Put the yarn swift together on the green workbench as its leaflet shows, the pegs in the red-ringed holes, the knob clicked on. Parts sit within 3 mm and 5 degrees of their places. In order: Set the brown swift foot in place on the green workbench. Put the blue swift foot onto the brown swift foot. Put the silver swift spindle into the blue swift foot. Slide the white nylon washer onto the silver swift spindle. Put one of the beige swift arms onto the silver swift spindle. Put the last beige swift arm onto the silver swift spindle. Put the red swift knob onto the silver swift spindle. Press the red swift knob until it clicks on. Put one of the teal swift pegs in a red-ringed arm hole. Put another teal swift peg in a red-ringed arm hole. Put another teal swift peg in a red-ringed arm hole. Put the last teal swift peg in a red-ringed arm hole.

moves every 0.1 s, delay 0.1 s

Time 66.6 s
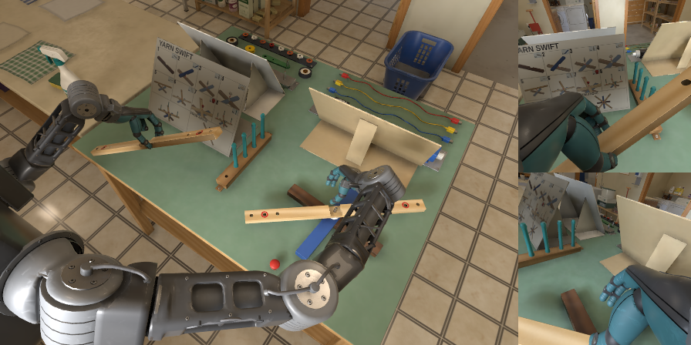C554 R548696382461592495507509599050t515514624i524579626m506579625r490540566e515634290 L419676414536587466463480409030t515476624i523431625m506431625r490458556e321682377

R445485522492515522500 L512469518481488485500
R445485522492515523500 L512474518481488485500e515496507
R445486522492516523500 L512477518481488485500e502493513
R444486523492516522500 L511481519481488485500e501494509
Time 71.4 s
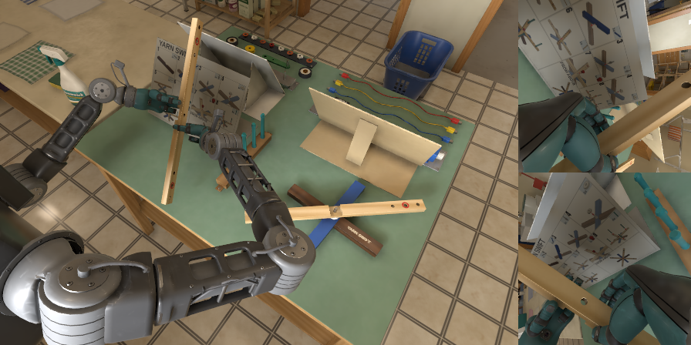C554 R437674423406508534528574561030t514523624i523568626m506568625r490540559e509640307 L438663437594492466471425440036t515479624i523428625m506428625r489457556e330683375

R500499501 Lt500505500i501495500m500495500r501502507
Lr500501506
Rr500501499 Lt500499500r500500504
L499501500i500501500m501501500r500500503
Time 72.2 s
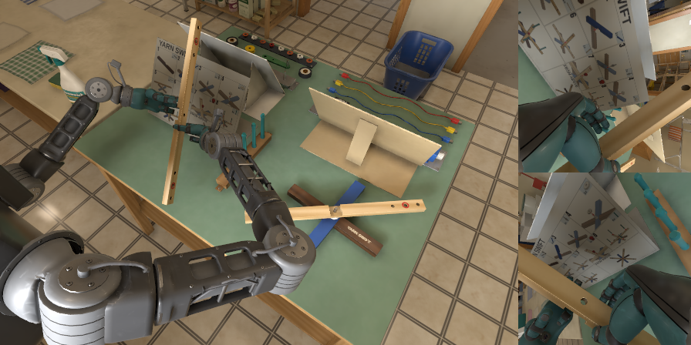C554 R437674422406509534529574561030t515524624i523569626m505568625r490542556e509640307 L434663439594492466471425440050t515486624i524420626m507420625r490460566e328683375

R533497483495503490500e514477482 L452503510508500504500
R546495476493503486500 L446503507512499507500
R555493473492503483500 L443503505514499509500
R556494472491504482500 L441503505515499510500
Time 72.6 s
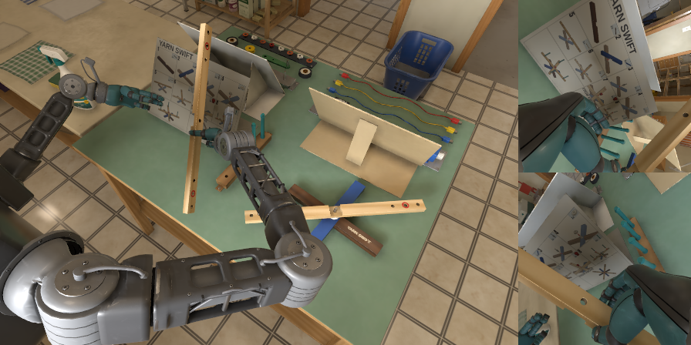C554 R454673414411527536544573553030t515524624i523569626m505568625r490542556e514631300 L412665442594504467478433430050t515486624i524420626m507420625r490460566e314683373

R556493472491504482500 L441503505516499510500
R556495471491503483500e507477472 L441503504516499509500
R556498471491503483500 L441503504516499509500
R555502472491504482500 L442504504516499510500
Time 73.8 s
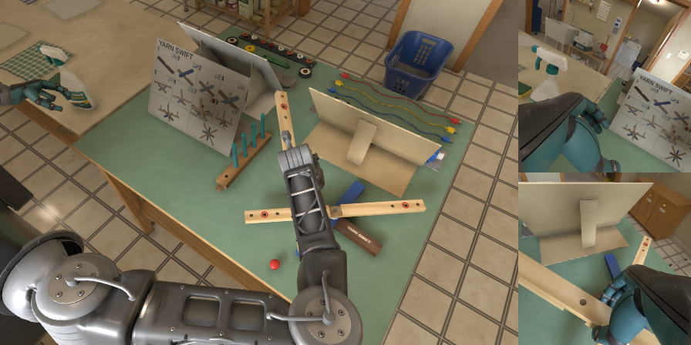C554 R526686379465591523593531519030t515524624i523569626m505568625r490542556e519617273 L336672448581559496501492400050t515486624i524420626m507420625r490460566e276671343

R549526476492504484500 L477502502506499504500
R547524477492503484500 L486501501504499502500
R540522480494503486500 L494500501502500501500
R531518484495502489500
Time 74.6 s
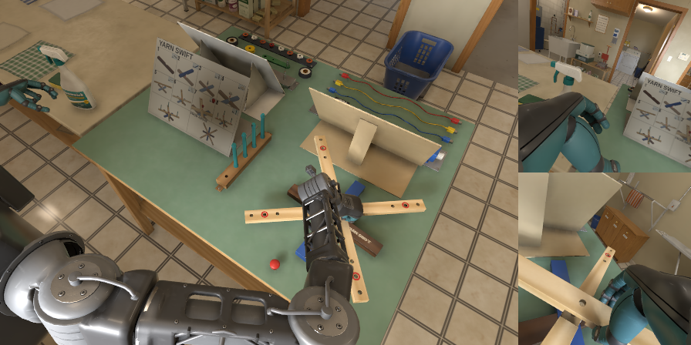C554 R556703364498600508600502509030t514523624i523568626m506568625r490542556e518620273 L327673449577563502502501400050t515486624i524420626m507420625r490460566e276672339

hold
R500499500
hold
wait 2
R500499501
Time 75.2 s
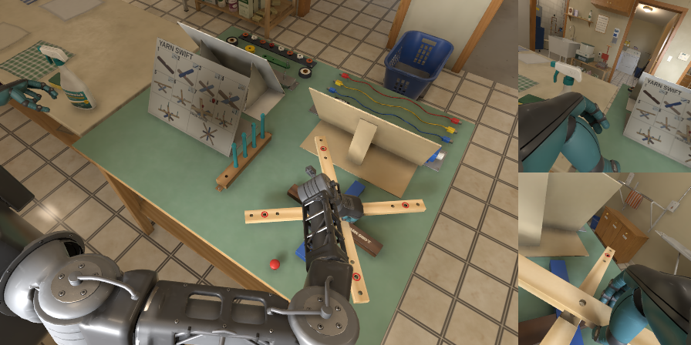C554 R556703364498600508600501509030t514523624i523568626m506568625r490542556e518620273 L327673449577563502502501400050t515486624i524420626m507420625r490460566e276672339

hold
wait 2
R501500500501500500500
R501502500
R501505500502500500500
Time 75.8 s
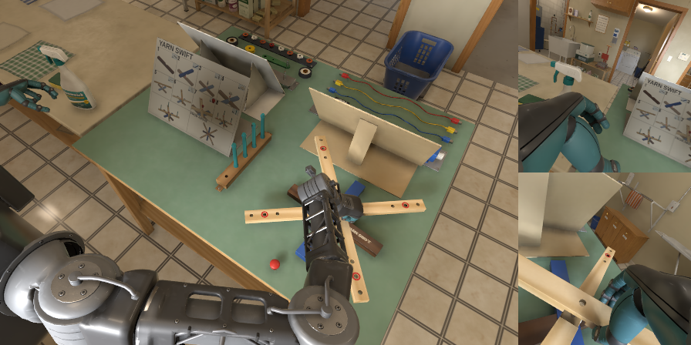C554 R556703364498600508600501509030t514523624i523568626m506568625r490542556e518620273 L327673449577563502502501400050t515486624i524420626m507420625r490460566e276672339

R501508501503500500500
R501510501
R501511501502500500500
R501510501
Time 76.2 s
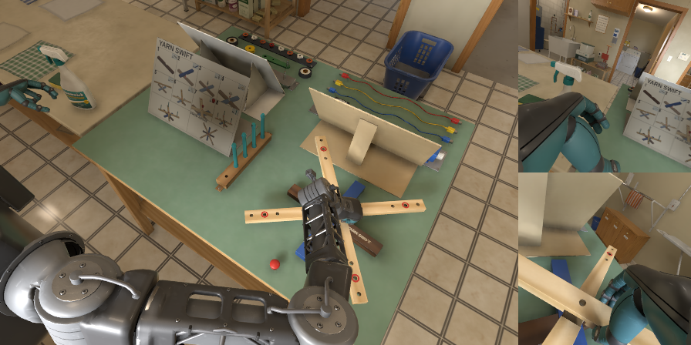C554 R557707364498599511600501509030t514523624i523568626m506568625r490542556e518622274 L327673449577563502502501400050t515486624i524420626m507420625r490460566e276672339

R500508500
R500504501
hold
hold
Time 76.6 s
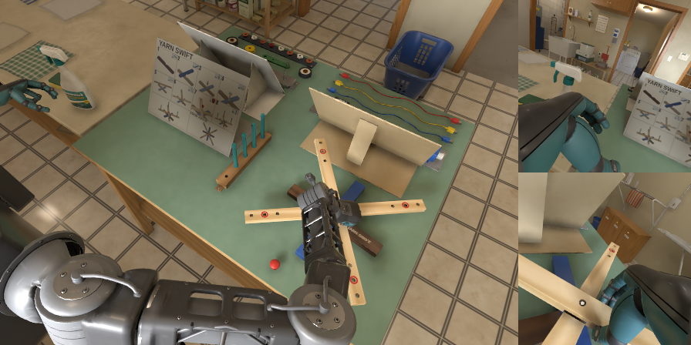C554 R557710364498599512600501509030t514523624i523568626m506568625r490542556e518623275 L327673449577563502502501400050t515486624i524420626m507420625r490460566e276672339

hold
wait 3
R500501499
R500503499
R500505500
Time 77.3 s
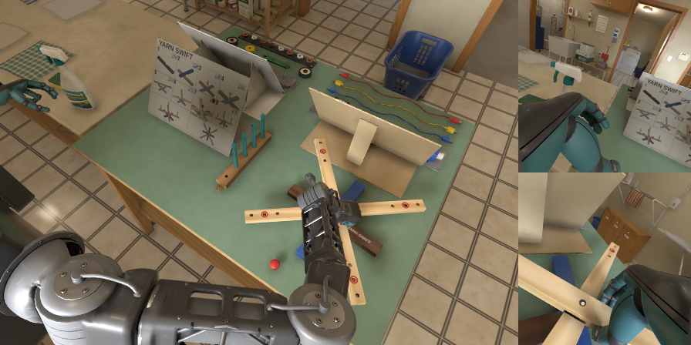C554 R557710365498599512600501509030t514523624i523568626m506568625r490542556e518623275 L327673449577563502502501400050t515486624i524420626m507420625r490460566e276672339

R500507501
R500506500
R500504500
hold
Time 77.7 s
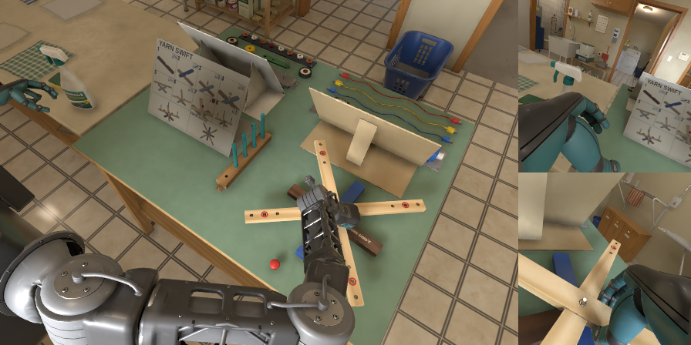C554 R557713364498599512600501509030t514523624i523568626m506568625r490542556e518624275 L327673449577563502502501400050t515486624i524420626m507420625r490460566e276672339

hold
R500500500
hold
Ri498480493m500485495r500501499
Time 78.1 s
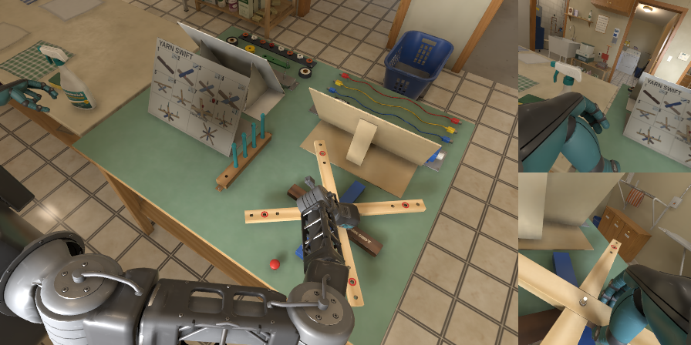C554 R557714364498599512600500509030t514523624i523568626m506568625r490542556e518624276 L327673449577563502502501400050t515486624i524420626m507420625r490460566e276672339

hold
hold
R500500499
hold
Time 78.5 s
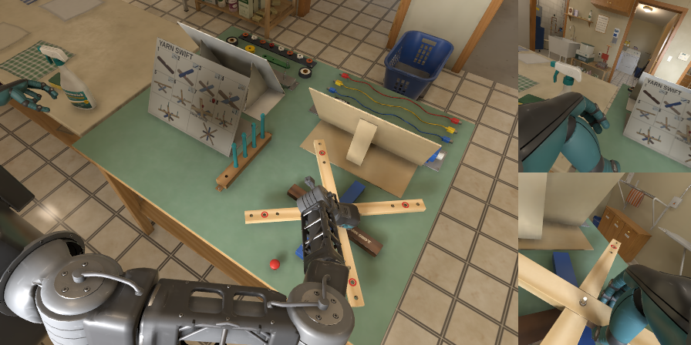C554 R557714364498599512600500509030t514523624i523568626m506568625r490543555e518624276 L327673449577563502502501400050t515486624i524420626m507420625r490460566e276672339

hold
R500500500
hold
R500501500t502518495i499490497m500492497
Rt501500500i500500501m500499500
Rt500498500i500502500m500502500
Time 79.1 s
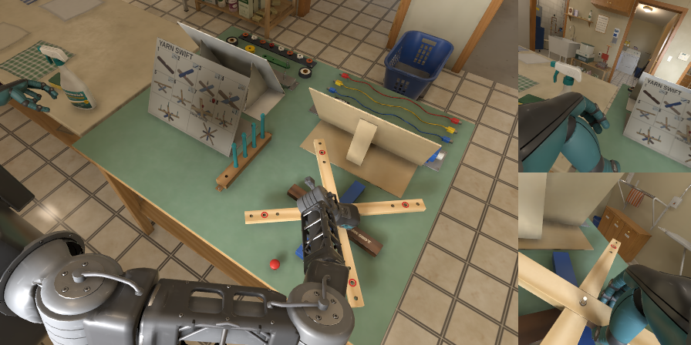C554 R557714364498599512600500509030t514523624i523568626m506568625r490543555e518624276 L327673449577563502502501400050t515486624i524420626m507420625r490460566e276672339

Rt500496500i500504500m500504500
Rt500492500i500511499m500511500r500499503
Rt500491500i500511499m500511500r500498506
Rt500495500i500507499m500507500r500498508
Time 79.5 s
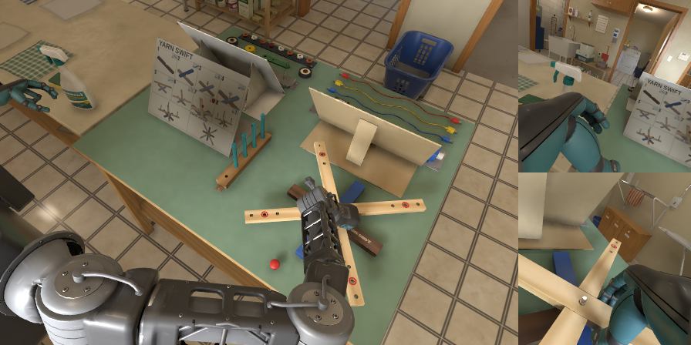C554 R557714364498599512600501509040t514518624i523573626m506573625r490543556e518624276 L327673449577563502502501400050t515486624i524420626m507420625r490460566e276672339

Rm500501500r500498506
Rt501501500i500499500m500499500r500499505
hold
R500496500
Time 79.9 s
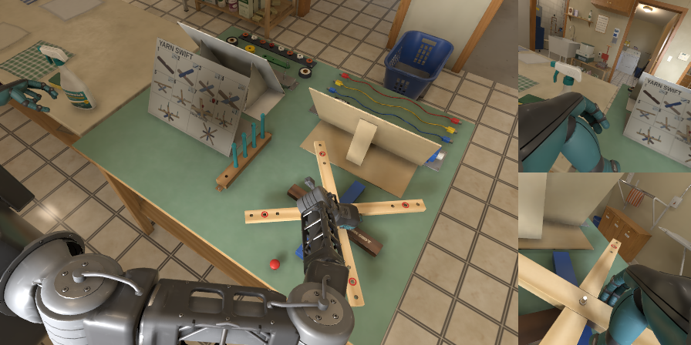C554 R557714364498599512600501509051t515513624i523580625m506579625r490540564e518624276 L327673449577563502502501400050t515486624i524420626m507420625r490460566e276672339

R500490499
R499482497
R496475494499501500500e500488487
R486478489499503500500e500487487
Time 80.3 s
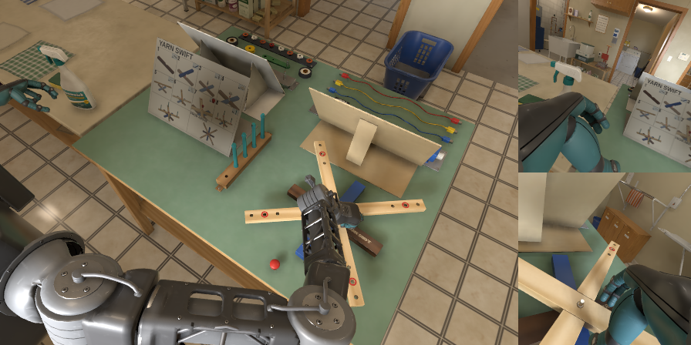C554 R557711364498599512600501509050t515514624i523579625m506579625r490540566e518623273 L327673449577563502502501400050t515486624i524420626m507420625r490460566e276672339

R472489482498506501500
R460501477497508501500t500504500i500499500m500498500
R453507475496509501500t501515498i500493499m500493498r500500499
R451510474496510500500t500505500i500498500m500497500r500500501
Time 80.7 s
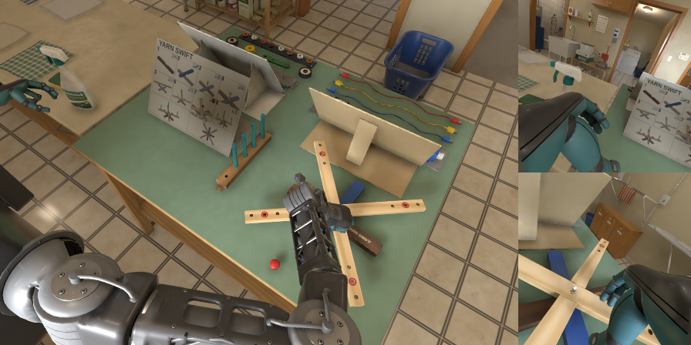C554 R546704356499600510600501501050t515514624i523579625m506579625r490540566e518619267 L327673449577563502502501400050t515486624i524420626m507420625r490460566e276672338

R451511473496510500500t501517497i499491499m500491498r500501498
R452511473496510501500t499495501i500500501m500501501r500500501
R454510474496510501500
R459509478496508501500
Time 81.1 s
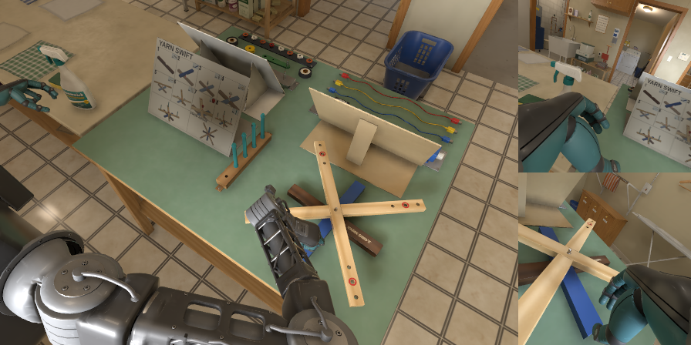C554 R525709345500600505599501487029t516528623i523572625m506571624r490541565e517621265 L327673449577563502502501400050t515486624i524420626m507420625r490460566e276672338

R467508482497506501500
R476506487498505501500
R485504492498503500500e501502505
R492502496499502500500e501499506
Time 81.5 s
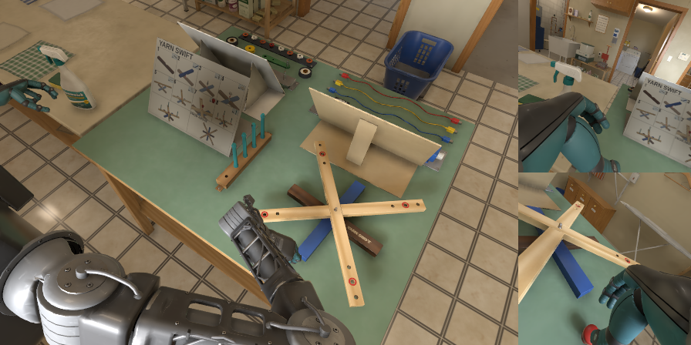C554 R512711337500600501597501477041t515519624i523575626m506575625r490540566e517624266 L327673449577563502502501400050t515486624i524420626m507420625r490460566e276672338

Re501498502
hold
hold
hold
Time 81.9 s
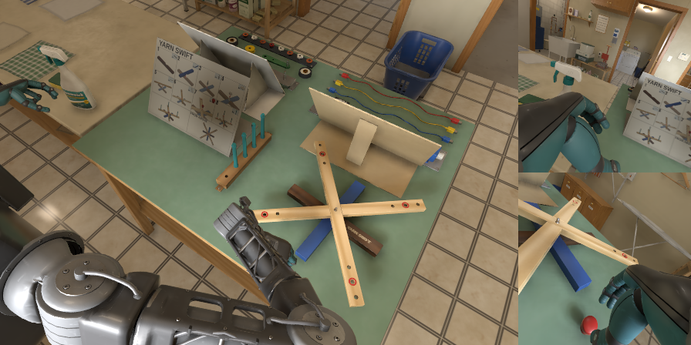C554 R508712335500600500597500475041t515519624i523575626m506575625r490540566e517623267 L327673449577563502502501400050t515486624i524420626m507420625r490460566e276672338

R500507500
R500514499
R499520499
R500522500t500506500i500494500m500495500
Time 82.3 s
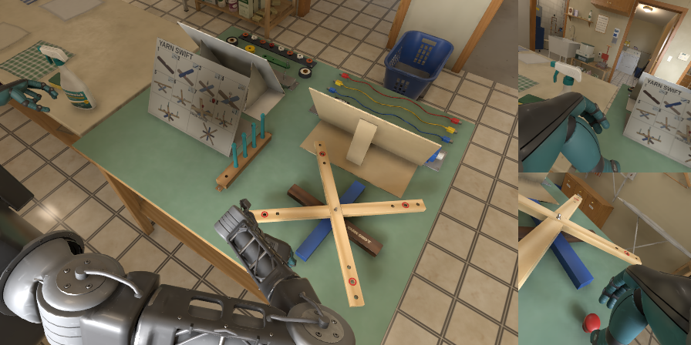C554 R508716335500600500597501475041t515519624i523575626m506575625r490540566e517624268 L327673449577563502502501400050t515486624i524420626m507420625r490460566e276672338

R500519500
R500513500500499500500i500494500m500495500
R500506499t500504500i500494500m500495500
Rt500504500i500494500m500495500
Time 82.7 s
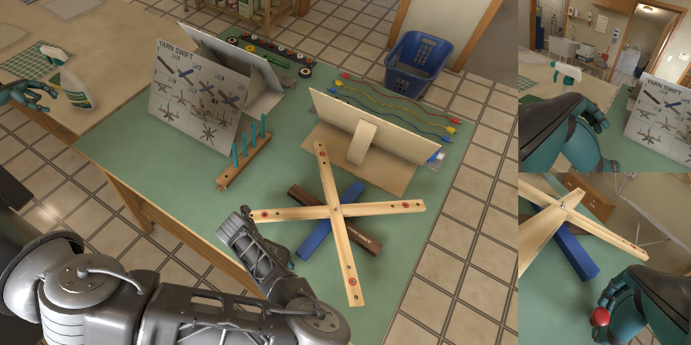C554 R508723335500600500597500476030t515524624i523568626m506570625r490540566e517628271 L327673449577563502502501400050t515486624i524420626m507420625r490460566e276672338

Rt500504500i500494500m500495500
Rt500499500i500499500m500495500
Rt500499500m500495500
Rt500503499i500497499m500499500
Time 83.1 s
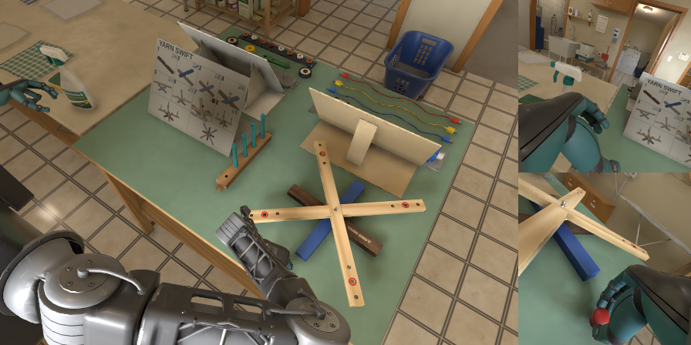C554 R508723335500600500597500476025t515525625i524565626m506565625r490540566e517628271 L327673449577563502502501400050t515486624i524420626m507420625r490460566e276672338

Rt501513497i499493498m500498498r500500499
Rt502519495i499490497m500495497r500500497
R500499500
R500493500m500493498r500500497
